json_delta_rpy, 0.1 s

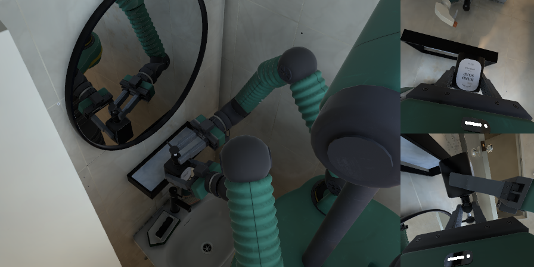R 494 -31 1347, 19 97 -12, -98 19 0, 28. L 493 -25 1277, 91 0 -42, 0 100 0, 65. Base. Camera 53 422 2218, 39 -50 -77, -78 -62 0

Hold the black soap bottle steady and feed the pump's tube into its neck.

{"right": {"position": {"x": -0.4, "y": -0.3, "z": -0.1}, "rotation": {"roll": 0.3, "pitch": 0.0, "yaw": 0.1}, "grip": 0.00}, "left": {"grip": 0.50}}
